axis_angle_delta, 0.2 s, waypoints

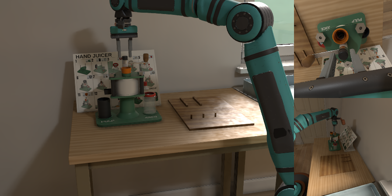R 675 438 291, 0 0 -100, 8 100 0, 35. Camera -672 712 505, 92 -25 -29, -27 -96 -3

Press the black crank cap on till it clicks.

position: -0.9 0.1 5.2
